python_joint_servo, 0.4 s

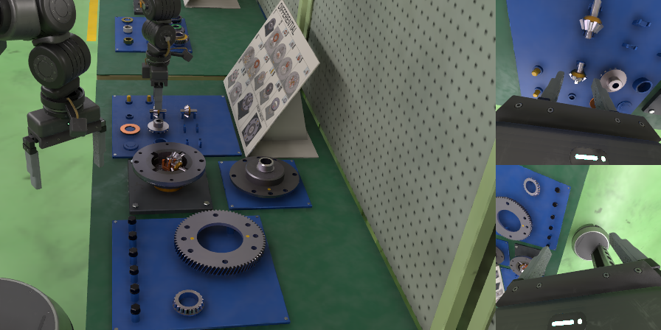R joints 139 50 -131 126 -72 23 -155, 420 -360 312, 0 0 -100, -73 -69 0, 110. L joints 94 50 -123 104 -60 -4 -27, 470 388 57, 0 0 -100, 20 -98 0, 53. Torso joints 783. Base. Camera 707 -1318 987, 2 83 -55, 100 3 9
right.servo_j([2.424, 0.869, -2.286, 2.197, -1.257, 0.405, -2.701])
right.gripper.move(0.110)
left.servo_j([1.640, 0.877, -2.153, 1.808, -1.048, -0.073, -0.468])
left.gripper.move(0.053)
torso.move(0.783)
base.move(0.000, 0.000, 0.000)

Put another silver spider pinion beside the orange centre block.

left.servo_j([1.581, 0.864, -2.155, 1.769, -1.003, -0.101, -0.493])
